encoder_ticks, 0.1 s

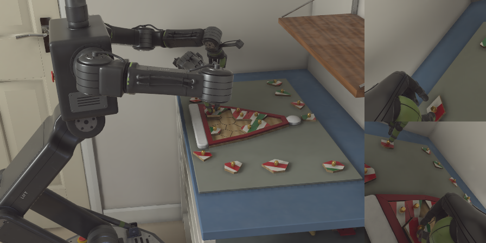R joints 83 20 -97 112 43 -75 81, 446 32 51, 0 0 -100, 95 32 0, 1, tips 15 35 124, 16 57 125, 6 45 63, -10 42 56, -22 41 51. L joints 65 39 -64 87 33 -104 96, 567 310 53, -1 0 -100, -49 -87 1, 12, tips 15 -28 124, 15 -66 126, 6 -43 74, -10 -40 66, -21 -39 60. Torso joints 344. Base. Camera -10 -1425 757, 20 87 -44, 97 -25 -4
2995,2273,940,3317,2542,1193,2972,1,15,35,124,16,57,125,6,45,63,-10,42,56,-22,41,51,2782,2497,1316,3043,2426,862,3138,12,15,-28,124,15,-66,126,6,-43,74,-10,-40,66,-21,-39,60,344,0,0,2048

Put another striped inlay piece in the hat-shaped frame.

2990,2268,940,3312,2539,1185,2981,1,16,49,119,18,44,120,6,45,63,-10,42,57,-21,41,51,2775,2497,1314,3043,2422,867,3142,12,15,-28,124,15,-66,126,6,-44,73,-10,-40,66,-21,-39,60,344,0,0,2048
